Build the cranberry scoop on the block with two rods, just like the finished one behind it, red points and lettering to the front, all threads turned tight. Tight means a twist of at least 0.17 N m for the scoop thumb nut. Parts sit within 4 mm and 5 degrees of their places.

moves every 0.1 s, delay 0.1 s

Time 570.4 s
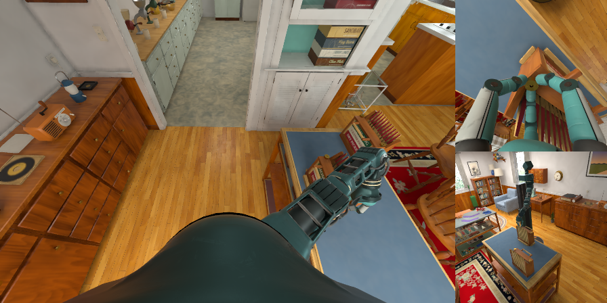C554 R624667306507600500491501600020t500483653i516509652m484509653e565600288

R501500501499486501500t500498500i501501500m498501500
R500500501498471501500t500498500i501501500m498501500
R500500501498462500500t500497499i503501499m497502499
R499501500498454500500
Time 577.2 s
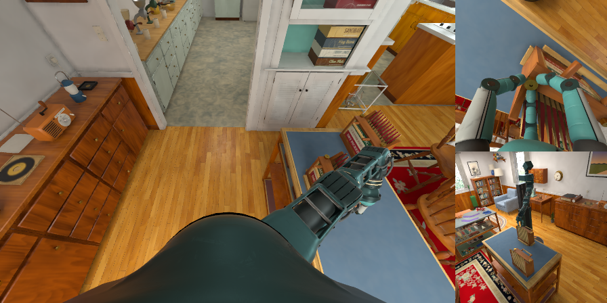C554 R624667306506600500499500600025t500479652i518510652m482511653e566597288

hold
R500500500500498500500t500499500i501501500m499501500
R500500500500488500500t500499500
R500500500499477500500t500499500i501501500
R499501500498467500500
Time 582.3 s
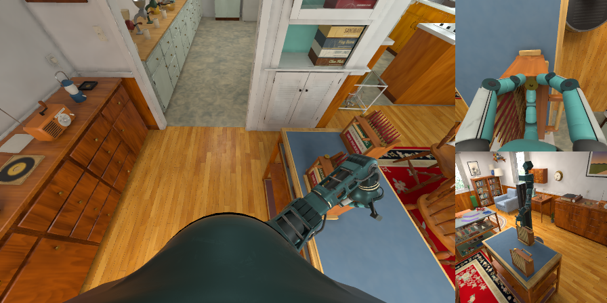C554 R624667306506600500417505556022t500481652i517510653m483510653e552622280

Rt500504498i494496497m507496497
Rt500512494i483490491m518490490
R500500500t500515491i478487487m523487486
R500500500500504500500t500515492m523487486
R500500500501510500500t500516491i478488486
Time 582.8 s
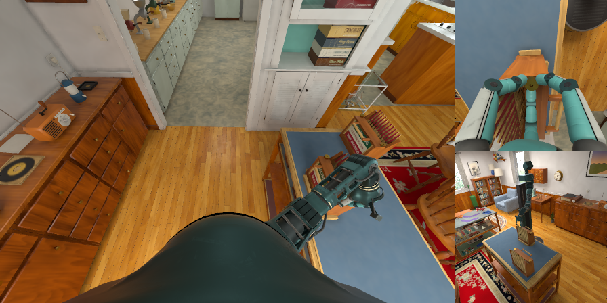C554 R624667306506600500418505557018t500484652i515509652m484509652e553622280

R500500500501518500500
R500500500502525500500i477487486m523487486
R500500500502531500500i477487486m523487486
R500500500502534500500i477487486m523488486
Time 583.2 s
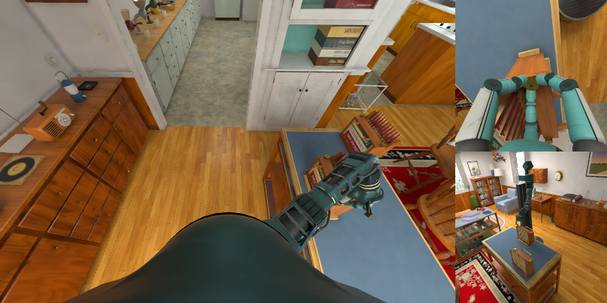C554 R624667306506600500438503579018t500484651i516509652m485509652e557616284

R500500500502534500500i477488486
R500500500502532500500
R500500501501527500500t500518490i475486483m525486483
R500500501501521500500t500520489i472485481m528485481
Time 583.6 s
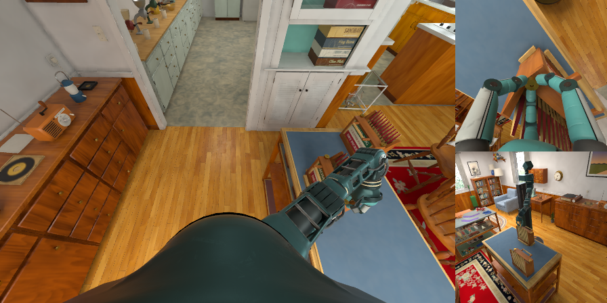C554 R624667306506600500482501598018t500484651i516509652m485509652e564602288

R500499501501513500500i471484480m528485480
Ri472485480m528485480
Ri472485480m528485480
R500499501500501499500
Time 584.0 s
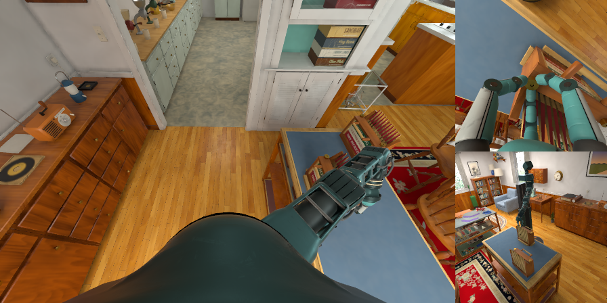C554 R624667306506600500498500600017t500484651i516509652m485508652e567595289

hold
Ri473485482m527486482
Rt500509496i486492493m514493493
Rt500499500i499500500m501500500
Ri501500500m499500500
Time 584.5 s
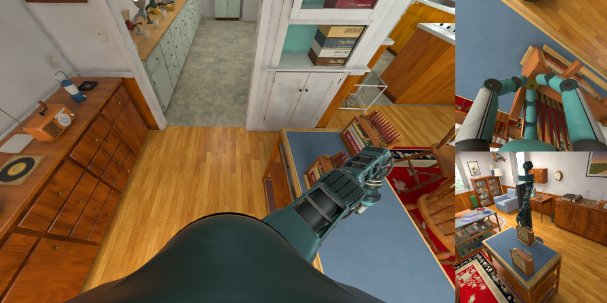C554 R624667306506600500499500600019t500483652i516510652m485509653e567596289

Rt500499500i501501500m499501500
Rt500499499i501501499m499501499
Rt500498499i502501499m497501499
Rt500498499i502501499
Rt500498500i501501500
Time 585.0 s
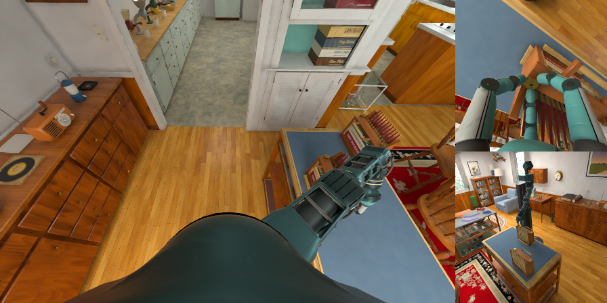C554 R624667307506600500499500600026t500480651i519511652m482510652e567596289

R500501500500493500500t500499500
R500500499499482500500t500499501m499501501
R499500499498474500500t500498501
R499500500498464500500
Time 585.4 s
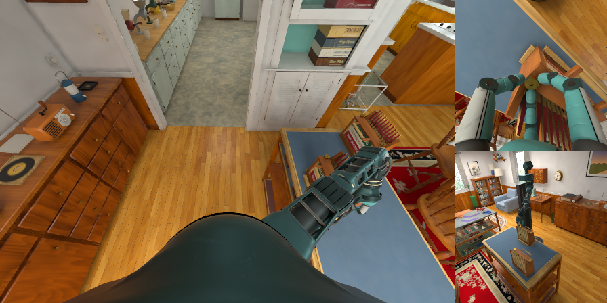C554 R624667306506600500476501597028t500478652i520511652m480511652e562606287

R499500500497455500500
R499500499497455500500
R500500499497460500500t500501501m502499500
R500500499498474500500t500504501i497498501m505497500
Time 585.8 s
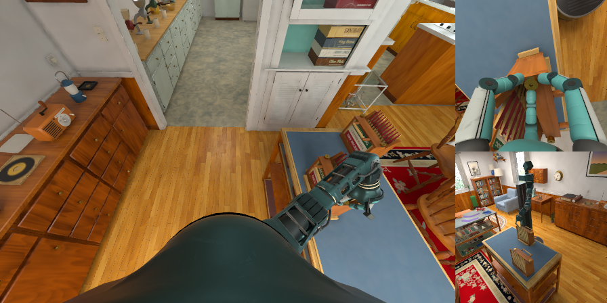C554 R624667306506600500423504564029t500477652i520511652m480511653e554621281

Rt500505500
R501500500500498499500t500506499i496498500m505497499
R500500500t500506499i495497499m500500499
R500500500t500501500i499499500m502499499
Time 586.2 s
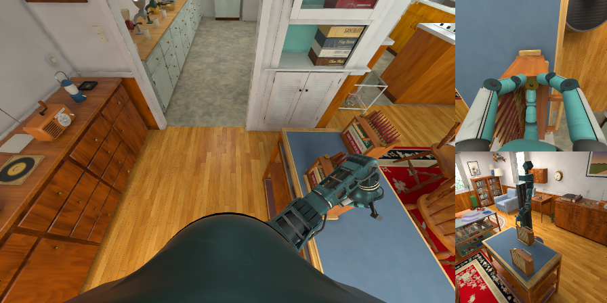C554 R624667306506600500417506556022t500483653i517510653m483510653e552623280

Rt500507496i489494495m512493494
Rt500515492i481489489m522487488
Rt500517491i478488486m523487486
R500500500501505500500t500516492i479488487
R500500499501512500500m521488487
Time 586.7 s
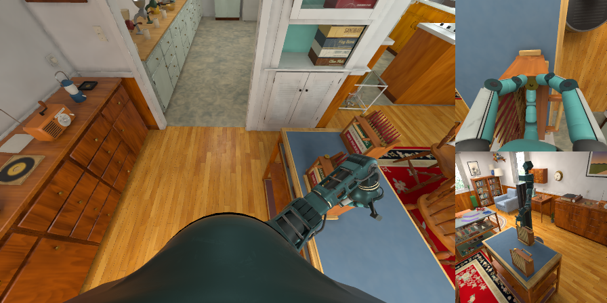C554 R624667306506600500419505558018t500484652i516509652m485509652e553622280

R500500500501520500500
R500500500502527500500t500517491i478488486m523487486
R500500500502532500500t500519490i475486484m525486484
R499501500502534501500t500521488i472484481m527485482
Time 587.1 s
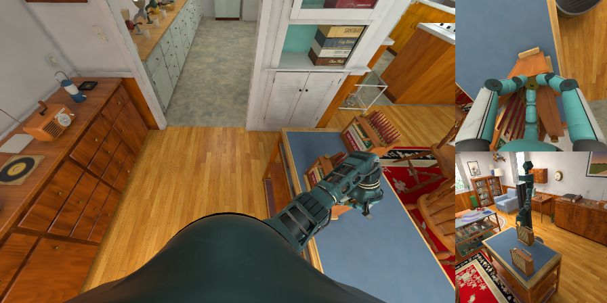C554 R624667306506600500446503584017t500485652i516509652m486508652e557615284

R499500500502534500500t500521488i471483480m527484481
R499500500502532500500
R499500501502526500500
R499500501501520500500
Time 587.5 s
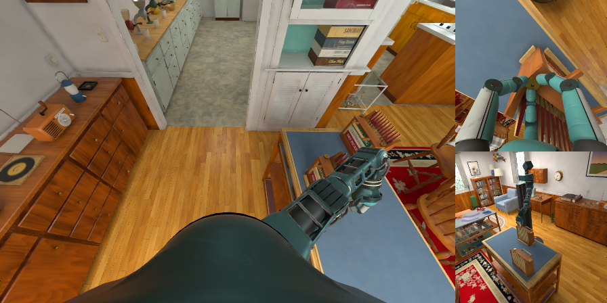C554 R624667306506600500488501599017t500485651i517510652m486508652e564602287

R499500501501512500500
hold
hold
Rt500517491i474485484m523487485
